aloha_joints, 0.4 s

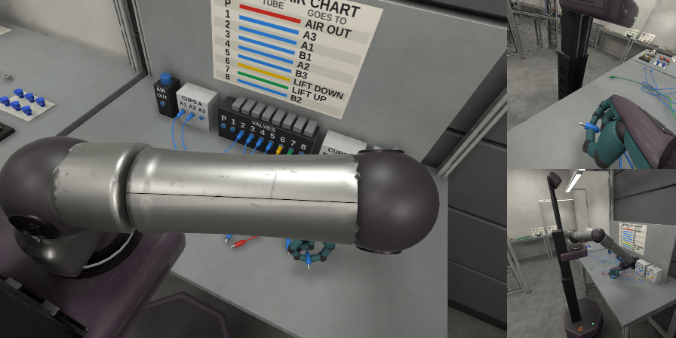R joints 72 80 41 75 139 -88 55, 284 -307 938, -38 -10 -92, -37 93 5, 1, tips 18 35 106, 19 57 108, 7 45 62, -10 43 55, -22 42 50. Torso joints 882. Base. Camera -39 -272 1584, 61 23 -76, 42 -90 7
[1.258, 1.401, 0.709, 1.317, 2.429, -1.538, 0.952, 0.01, 0.018, 0.035, 0.106, 0.019, 0.057, 0.108, 0.007, 0.045, 0.062, -0.010, 0.043, 0.055, -0.022, 0.042, 0.050, 0.882, 0.000, 0.000, 0.000]

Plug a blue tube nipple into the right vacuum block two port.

[1.113, 1.389, 0.716, 1.293, 2.311, -1.649, 0.769, 0.01, 0.018, 0.041, 0.102, 0.020, 0.049, 0.104, 0.007, 0.045, 0.062, -0.010, 0.043, 0.056, -0.021, 0.041, 0.051, 0.882, 0.000, 0.000, 0.000]
